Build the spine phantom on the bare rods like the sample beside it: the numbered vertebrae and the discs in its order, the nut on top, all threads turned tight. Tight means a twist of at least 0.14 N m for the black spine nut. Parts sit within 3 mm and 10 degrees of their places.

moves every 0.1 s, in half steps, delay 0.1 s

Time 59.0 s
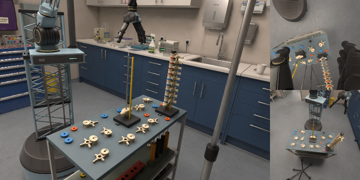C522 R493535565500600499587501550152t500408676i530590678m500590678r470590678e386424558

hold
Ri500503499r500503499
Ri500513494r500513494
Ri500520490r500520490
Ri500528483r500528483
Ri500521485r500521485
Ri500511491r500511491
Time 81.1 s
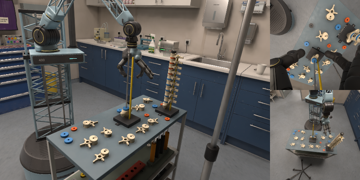C522 R500586518504600501595497468058t500458665i530625657m500540668r470625657e420444554

R549568503498572499500
R545576498498572499500
R539582496497572501500
R531584495497570501500
R525586495498568499500
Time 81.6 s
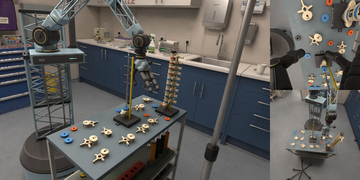C522 R512604518501600497556497417058t500458665i530625657m500540668r470625657e439460561

R519586493498560499500
R513580494498546499500
R507566498499528497500
R503546499499514497500
R500524500501506498500
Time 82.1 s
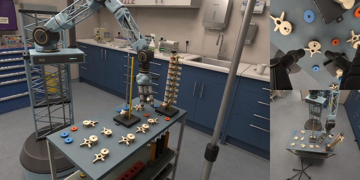C522 R517624517500600496518496402058t500458665i530625657m500540668r470625657e449474564

R498510499
hold
R498498499
hold
R500506500
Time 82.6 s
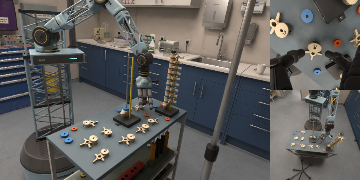C522 R516626517500600496516496401058t500458665i530625657m500540668r470625657e449474563

R500518500
R500532500e515524505
R503542499e518530502
R500542500e516530497
R500532500e510520495
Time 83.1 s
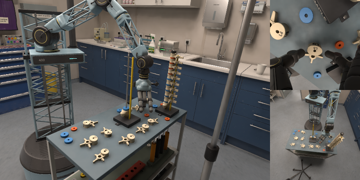C522 R517633517500600496516496401058t500458665i530625657m500540668r470625657e453480563

R498518499e505512497
R500506500e503504499
hold
hold
hold
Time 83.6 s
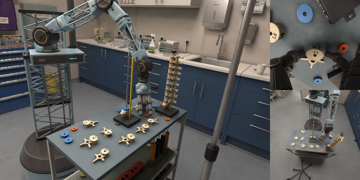C522 R517637517500600496516496401058t500459665i530625657m500540667r470625657e454482562

Rt500503496m500497495
Rt500506492m500493492
Rt500509493m500495493
Rt500507496m500496497
Rt500500503m500499501
Rt500496506i500498502m500495500r500497503
Rt500498505i500493506m500491498r500493506
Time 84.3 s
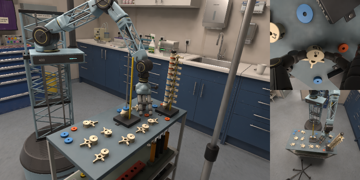C522 R517637517500600496516496401047t500465660i530624657m500535661r470625657e454482562

Rt500501503i500492507m500493498r500493506
R500498500t500505497i500492507m500492497r500492506
R500496500t500507492i500492506r500492506
R500488500i500492506r500492506
R500474500t500506495i500493505m500494498r500492505
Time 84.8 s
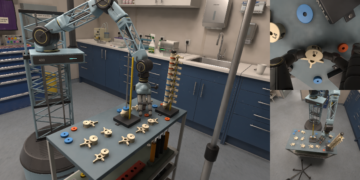C522 R517636517500600496516496401045t500463660i530613666m500531660r470614666e453481563

R500464500t500505498i500495504m500493498r500492505
R498460499i500498501r500492505
R497462501r500492505
R499470502
R499484502
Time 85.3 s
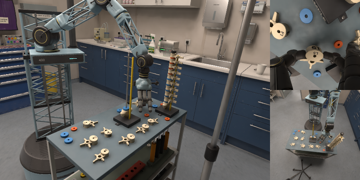C522 R517627517501600496516496401045t500463658i530604673m500532661r470602674e450475564

R500494500
hold
hold
hold
R500488500
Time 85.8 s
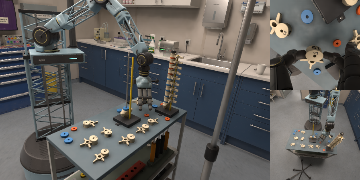C522 R517626517500600496516496401045t500463659i530603673m500532661r470600675e450475564

R498470499
R498438499499500497500
R494412498499498496500
R493392496502494494500
R488384492502486494500
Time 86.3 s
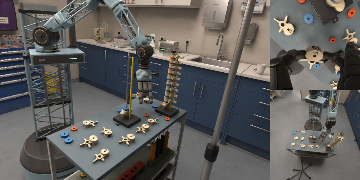C522 R516609517503600496518496402045t500463659i530603673m500532661r470599675e442463566

R487384489502470492500
R483388493503454490500
R481394488505446491500
R480398485504440493500
R480400485504438493500
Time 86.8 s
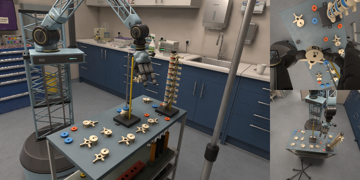C522 R512582514512599501554495416045t500464659i530603673m500532661r470600675e423445558

R478400484504438493500
R475402479506438496500
R476404477503438497500e449474475
R476406476503438499500e457478482
R476406476501438498500
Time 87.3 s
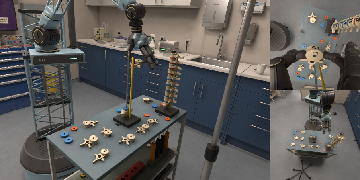C522 R505557509512599511590493457045t500464659i530603673m500532661r470599675e407436552

R476408471498438499500
R475410467496438499500
R475412467494436500500
R476412465492436499500
R475416460490436497500
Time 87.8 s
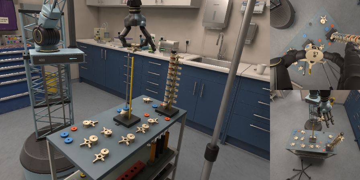C522 R499533502507599511599492513045t500464659i530603673m500532661r470599675e398432548

R477422455491436495500
R477430448492434493500
R480442443492434493500
R482466439492434493500
R486492439494438494500t500504499i500505497m500492497
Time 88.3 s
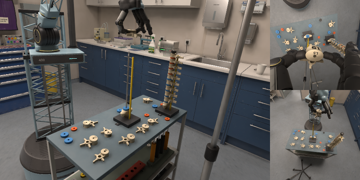C522 R493517489507599508574490567045t500464659i530603673m500532661r470599675e392430543

R491524449495450496500
R497542465497464497500
R499544485497478497500
R497530495
R498514499498498499500
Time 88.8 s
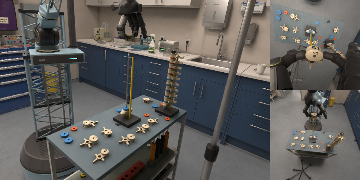C522 R492525480507599507551490585045t500463659i530608670m500531660r470599675e393433537

R498504499500500500500
hold
hold
hold
hold
R500510500
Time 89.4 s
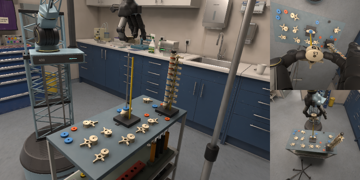C522 R492526480507599507551490585045t500463659i530608670m500531660r470599675e393433537

R500524500
R500538500
R500544500e511506499
R499538502
R499526502
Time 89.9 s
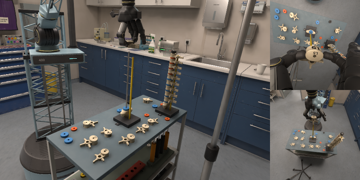C522 R492534480507599507551490585045t500463659i530608670m500531660r470599675e395434537

R500512500
hold
hold
hold
R500500500
R500504500
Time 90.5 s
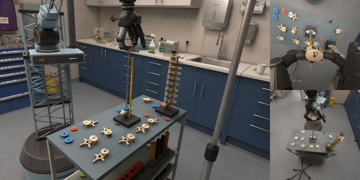C522 R492536481507599507551490585045t500463659i530608670m500531660r470599675e395435536

R500508500
R498510499
R498510499
R500508500
R500508500
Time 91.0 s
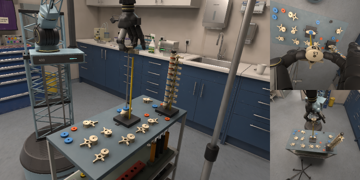C522 R492539480507599507551490585045t500463659i530608670m500531660r470599675e395435536

R500508500
R498508499
hold
hold
hold
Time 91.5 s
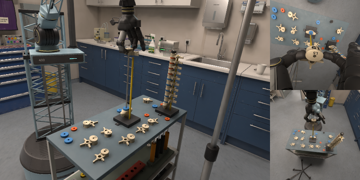C522 R492541480507599507551490585045t500463659i530608670m500531660r470599675e396435535

hold
R500510500
R499524502499500497500
R499540502496500492500
R500548500492500487500
R498546499487502481500
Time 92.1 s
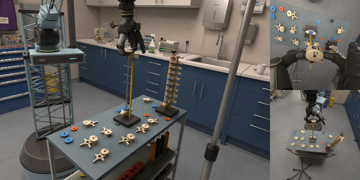C522 R492546480510599505551490586045t500463659i530608670m500531660r470599675e395435535

R498540499486502477500
R497536501485502474500
R498536499485502474500
R499538502485502474500
R499538502485502474500
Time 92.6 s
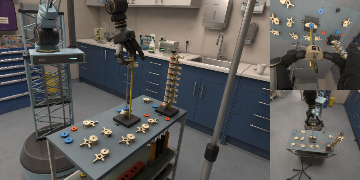C522 R492557480530595493550491586045t500463659i530608670m500531660r470599675e389431538

R498540499485504474500
R499548502486502477500
R497566501492502485500
R498582499496500492500
R500590500
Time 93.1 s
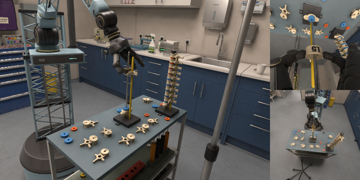C522 R493570480546587483550491586045t500463659i530608670m500531660r470599675e388433533

R500590500
R499590502
R499592502
R499592502
R500588500
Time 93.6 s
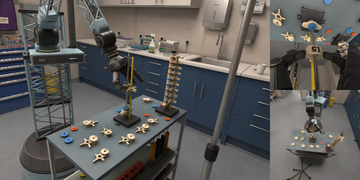C522 R493594480546587483550491586045t500463659i530608670m500531660r470599675e398444521

R500582500
R498574499
R497560501
R499546502
R500530500
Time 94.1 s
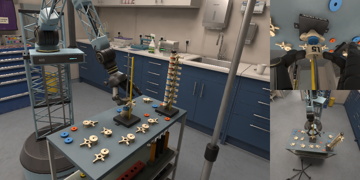C522 R493613480546587483550491586045t500463659i530608670m500531660r470599675e405455513

R498520499
R498510499
hold
hold
hold
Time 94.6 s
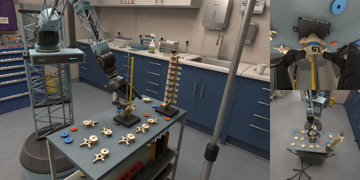C522 R493617480546587483550491586046t500463659i530608670m500532660r470599675e407457512

R500500500t500502499m500496498
Rt500499500m500499500
R500502500t500500501m500501500
hold
Rt500500502m500501500
R497498501t500499502m500501500
R492494506t500496506m500503502
R484488510501500503500m500504502
